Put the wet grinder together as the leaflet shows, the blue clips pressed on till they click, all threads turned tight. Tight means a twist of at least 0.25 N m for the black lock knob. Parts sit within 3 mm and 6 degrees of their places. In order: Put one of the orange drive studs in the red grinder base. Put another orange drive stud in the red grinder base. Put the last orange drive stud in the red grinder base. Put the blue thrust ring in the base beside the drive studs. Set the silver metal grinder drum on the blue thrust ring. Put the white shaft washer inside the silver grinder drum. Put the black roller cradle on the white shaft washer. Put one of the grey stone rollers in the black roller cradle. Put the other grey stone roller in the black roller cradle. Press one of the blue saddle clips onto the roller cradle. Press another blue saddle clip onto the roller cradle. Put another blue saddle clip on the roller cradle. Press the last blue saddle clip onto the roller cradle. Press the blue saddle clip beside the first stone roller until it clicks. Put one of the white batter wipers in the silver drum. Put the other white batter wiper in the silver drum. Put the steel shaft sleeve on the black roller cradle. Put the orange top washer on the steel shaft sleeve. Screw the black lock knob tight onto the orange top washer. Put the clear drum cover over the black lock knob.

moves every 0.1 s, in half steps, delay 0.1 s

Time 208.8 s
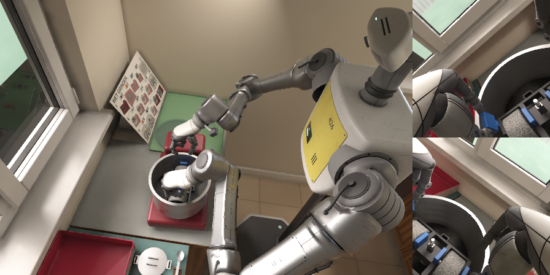C549 R497710410504599491400504492023t514524634i516578635m507547580r489543571e567687489 L493714367499599489600500490011t516468634i518430635m507451568r489453560e534682283

R504528498506500499500 L507544501484500500500t504474491i502526490
R503518500 L504528498t504482495i501518494m500500499
L503510500t503487496i501513496
Lt504487496
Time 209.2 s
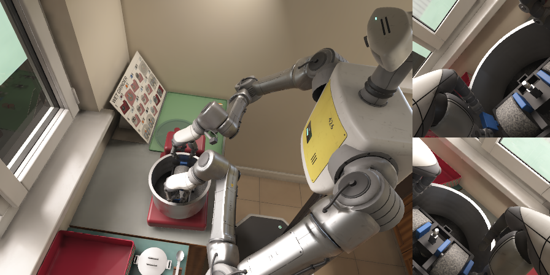C549 R498715410505600495400505492023t514524634i516578635m507547580r489543571e566689487 L494721366498598478600500491012t515469634i516430635m507451567r489453560e533683288

Lt504487496
Rt500501500i500499500 Lt504487496m500500501
Rt501504500i500496500 L503504500502500501500
R501500498 L504510501
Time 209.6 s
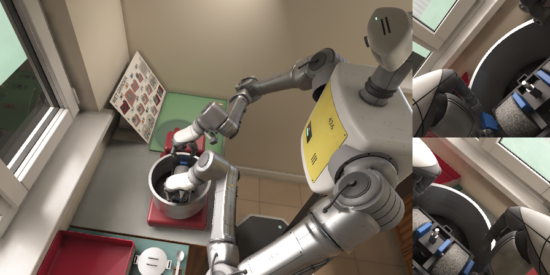C549 R498715410505600495400505492022t514524634i516577635m507547580r489543571e566689487 L494721366498598479600500490012t515469634i516430635m507451567r489453560e533683288

R501510498t501503500i500496500 L504514501
R503520500t501503500i500496500 L503514500
R502526501i500496500 L501514498
R502526501t500503500i500496500 L501512498502500501500
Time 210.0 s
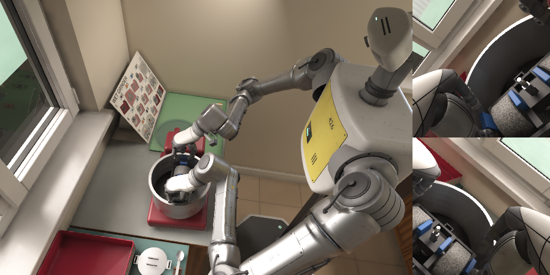C549 R498718410505600495400505492015t515529634i516572635m507547580r489543571e567689486 L494724367498598479600500490012t515469634i516430635m507451568r489453560e534685288

Rt500503500i500496500 L503508500
R503504500i500495500
Rt500503500i500495500
Rt500503500i500495500
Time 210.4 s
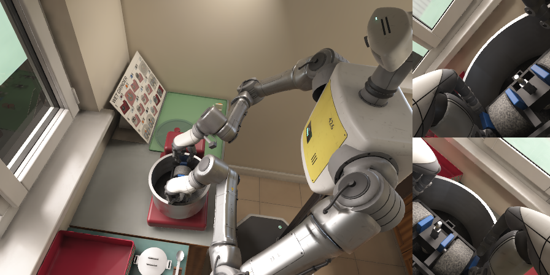C549 R498721410505600495400505492009t515532634i517567635m507547580r489543571e569690486 L494726367497598480600501491012t515469633i516430635m507451568r489453560e535685287

Rt501503500i501495500
Rt501503500i501495500
Rt501503500i501495500
R501498498t500503501i500495500
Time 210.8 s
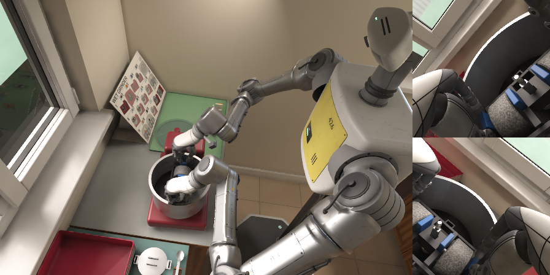C549 R498721410505600495400505492003t516535634i518561636m507547580r489543571e569691486 L494726367497598480600501490012t515469633i516430635m507451568r489453560e535685287

Rt500503501i500495500
Rt500504500
Rt501506500
R503506500t501506500 L503504500
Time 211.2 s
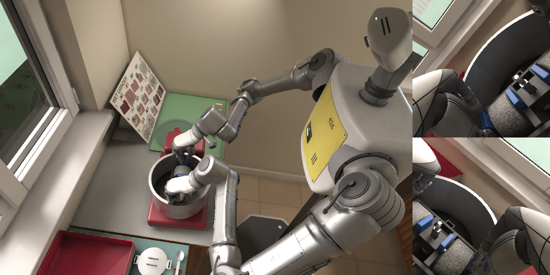C549 R497721410505600495400505492000t517539635i518556636m507547580r489543571e569691486 L494726367497598480600501490012t515469633i516430635m507451568r489453560e535685287

R502514501t501505500 L503510500
R502522501t501505498i501494498 L503516500
R502526501t502515494i503485494m500500497r500500498 L503520500t503485496i502516495
R502528501t503527488i505473487r500500497 L500520500t503482495i503519494
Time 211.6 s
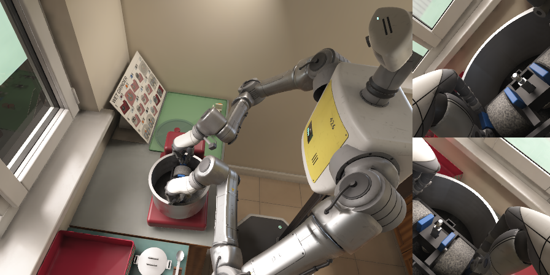C549 R497723410504600495400504492000t517542635i518555636m507547580r489543571e570691486 L494727366497598480600501491012t516468633i516429635m507451568r489453560e536686287

Rt504531485i506469484m500500496r500500497 Lt502479494i504522493
R504518498t504531486m500500497r500500497 L502510501t502476492i504525491
R504504498t503529486i505471485m500500497r500500497e493496502 L502500501t503473491i505528490
R504494498t501514495i502487495m500500497r500500497 L504494501500498497500t503471489i505530488
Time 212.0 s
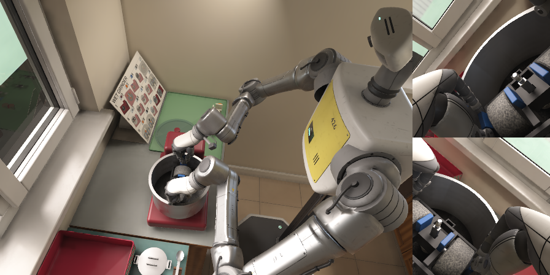C549 R497723410504600495400504492000t517544634i519553635m507547575r489543567e570691486 L494727367497598480600502491011t516468633i516430635m507451568r489453560e536686287

R504484498t501512496i502489496m500500497r500501498 L508488499501492498500t503471489
R506482499t501514495i502488495 L512488502500492500500t503471489
Rt502514496i502489496m499500500 L512492504t503471489i497530487e495496506
Rt503528488i504474487m500500501r500501500 Lt504471489
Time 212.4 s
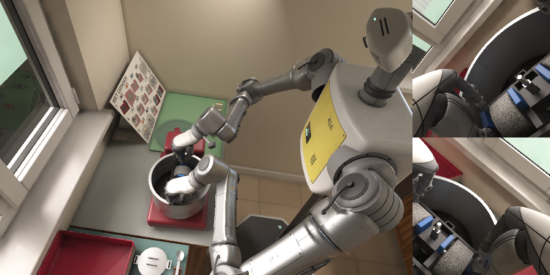C549 R497721410505600495400505492000t517543634i519554635m507547572r489544564e568690487 L494726366498598479600501496010t516467633i526430636m507451568r489453560e536687288

Rt504532485i506469484m500501498r500501498
Rt502523490i503477489
Rt501514495i502486495
Rt503512495i502489495m500499501r500500501
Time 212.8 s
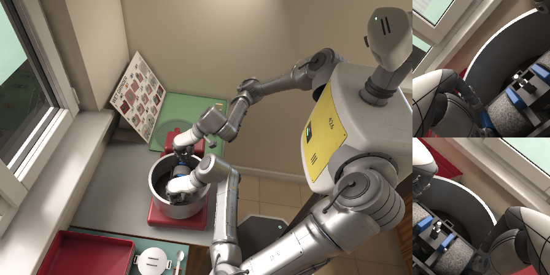C549 R498721410505600495400505492000t517544634i519554635m507548570r489545563e569690487 L495726366498598479600501495011t516468634i519430635m507451568r489453560e535686289

Rt504519492i503482492m500500498r500501498
Rt503515494i502485494m500500497
Rt501506497i501494498r500501497
Rt501502498i501498499m500501498
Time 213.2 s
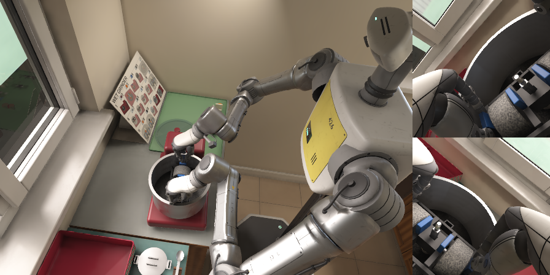C549 R497721410505600495400505492000t518545634i520555636m507548568r489546561e568690487 L495726367498598479600501495011t516468634i519430635m507451568r489453560e535686288

Rt500501499m500500502r500499501 L503498500
Rm500499504r500499503
Ri500498499m500499504r500499504 Lt507471489i502529488
Rm500500503r500499503 Lt507471489
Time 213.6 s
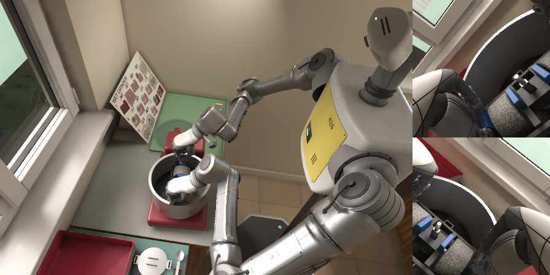C549 R497721410505600495400505492000t517543634i519556635m507548570r489546562e568690487 L495726366498598479600501495011t516468634i520430635m507451568r489453560e535686288

Rm500500502 L503498500t507471489i501530488
Rr500500501 Lt508471489i500530487
Rr500500501 Lt508471489i498531487
Lt509472489
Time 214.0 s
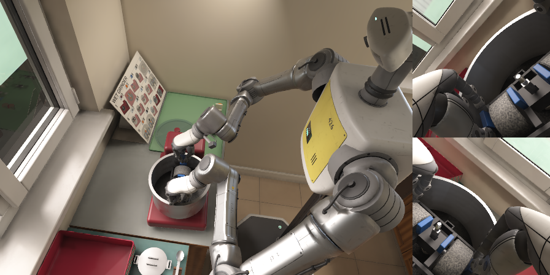C549 R497721410505600495400505492000t517543634i519556635m507547573r489545565e568690487 L495726366498598479600501495010t516467634i521429636m507451568r489453560e535686288

Lt509471489
Rt501503499 Lt509471489
R501492498m500500501 Lt507479493i500525491
R502472501t500499500i500502501m500500502r500499502 L503496503t502494498i499507498
R505452509500502500500t499491500i499510501m500500505r500499504 L503494503t500501500i501500500
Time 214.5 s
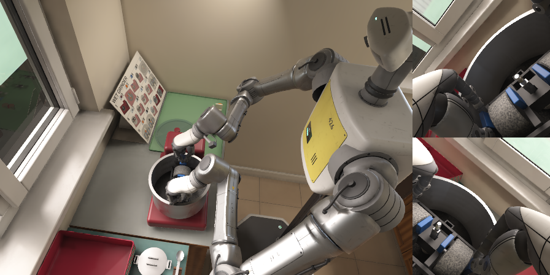C549 R497720410505600495400505492000t517543633i519556635m507547573r489545565e568690487 L495726366498598479600501495010t516467634i521429636m507451568r489453560e535686288

R514442537500508500500t498488500i498515501m500500506r500499506 Li501499500
R526448570503518500500i498511500
R536470599503526500500 Lt500500499i500499500
R542494616502532501500e572486563 L503494500t500503500i501498500
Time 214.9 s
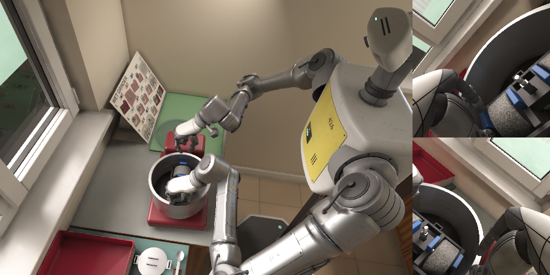C549 R500710417505600495400505499010t516532633i517569636m507547579r489543571e569687491 L495726367498598479600501495014t515469634i521426636m507451568r489453560e535686289

R544512623503536500500t500500501e587486565 L503490500t499507500i499495500m500501504r500502504
R543520622503536500500t500501501e593486557 L503484500i497495499m500501506r500501505
R543528619503536500500e595486548 L501478498i496497499m500500506r500501506
R543534619504536501500e594484543 L500478497i497500500m500500506r500501506
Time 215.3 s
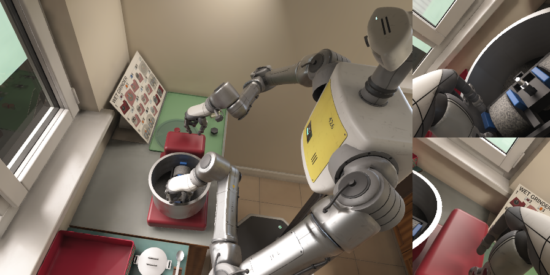C549 R508711442503600495403504523011t515531634i517570636m507548580r489543572e587684504 L495724367498598479600501495021t515474634i520422636m507452572r489455564e535686289

R541536618504536501500e592480536 L501484498i498502500m500501505
R541540618504536501500e588480528 L501490498m500501505r500501504
R541542615504536501500e582480523 Lr500501502
R541544615504538501500e574482516
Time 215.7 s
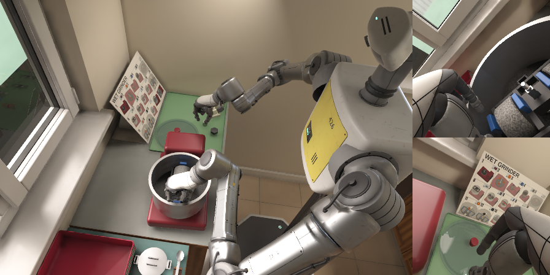C549 R516719468502600496412504547011t515532634i517570636m507548580r489543572e607680513 L495721367498598479600501495022t514476634i517422636m507453579r489456570e534685289

R541544615504538501500
R539548614504536501500
R539552611503536500500
R540554609504536501500e544494497
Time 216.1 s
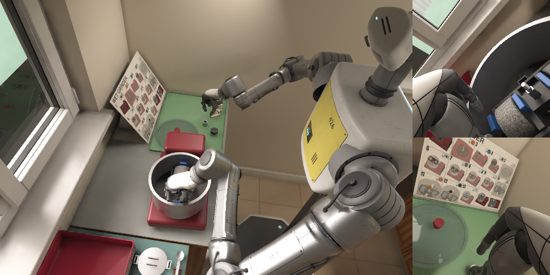C549 R524729492501600497428502569011t515532634i517570636m507548580r489543572e623676515 L495721367498598479600501495022t514476634i517423635m507453580r489456571e534685289

R539556608504536501500e535498495
R538560605504534501500e526508490
R533562593504530501500e518516487
R527562575504524501500t500501500e508518486
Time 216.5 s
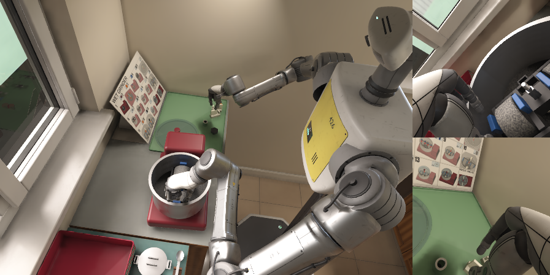C549 R532741516500600499447501585010t515532634i517570636m507548580r489543572e632675515 L495721367498598479600501495022t514476634i517423635m507453580r489456571e534685289

R518558545e500522484
R509548518502506501500
R502526501
R501506496500500500500
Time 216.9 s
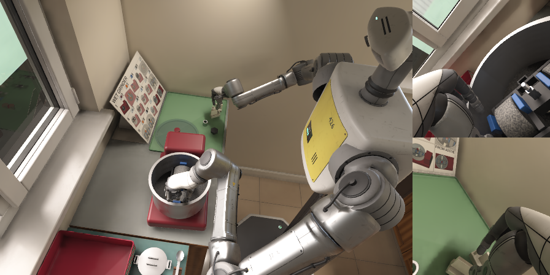C549 R536753527500600500457500590010t516533634i517570636m507548580r489543572e633679512 L495721367498598479600501495022t514476634i517423635m507453580r489456571e534685289

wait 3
R501498498
L503500497
R501496496
hold
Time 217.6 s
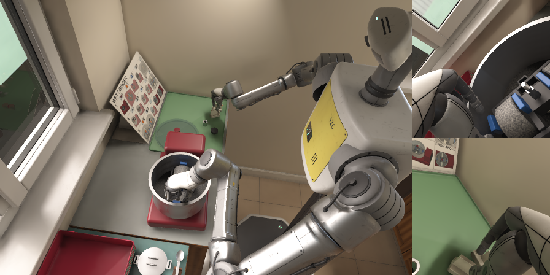C549 R536754527500600500457500590010t516533634i517570636m507548580r489543572e633680511 L495721367498598479600501495022t514476634i517423635m507453580r489456571e534685289

hold
R501502498
R500518500
R502532501
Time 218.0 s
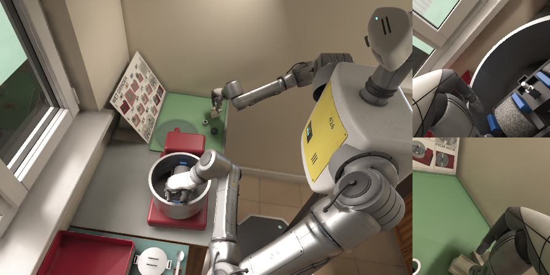C549 R536754527500600500457500590010t516533634i517570636m507548580r489543572e633680511 L495721367498598479600501495022t514476634i517423635m507453580r489456571e534685289

R503538500
R501532498 L501498496
R501518498
hold
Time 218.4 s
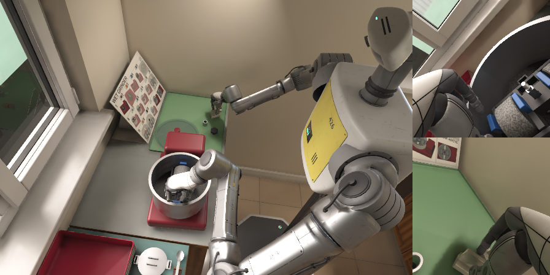C549 R536762527500600500457500590010t516533634i517570636m507548580r489543572e632684508 L495721367498598479600501495022t514476634i517423635m507453580r489456571e534685289

hold
hold
Rt500503500i500496500 L498494499507498498500
Rt501505500i500494500 L494488501511498496500
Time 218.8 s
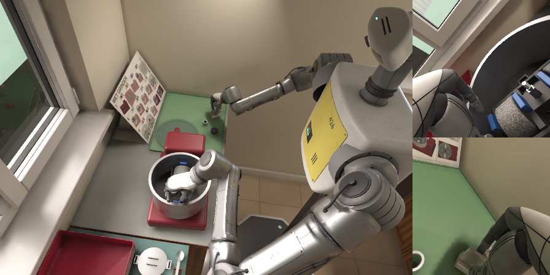C549 R536762527500600500457500590009t516533634i517570636m507548580r489543572e632684508 L495721367498598480600501495022t514476634i517423635m507453580r489456571e534685288

Rt501505500i501494500 L493486499515496494500
Rt501505500i501494500 L494486498521494494500
Rt501504500i501494500 L493484497525494492500
Rt501504500i501494500 L491482495529494490500
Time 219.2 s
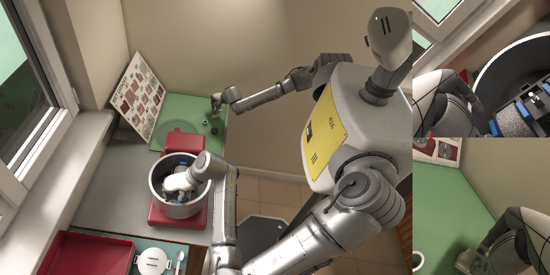C549 R536762527500600500457500590000t517539634i517562636m507547580r489543572e632684508 L493718367504600492600496498022t514476634i517423635m507453580r489456571e535685286

R503496497t501504500i501495499 L489482494532492490500e518500471
R503490497t501504498i501493497 L488482496532492490500
R501468498t503513495i502485494m500500497r500500497e500484513 L490482497533492488500
R500442497t504521491i503478490e502472522 L491482495534492489500
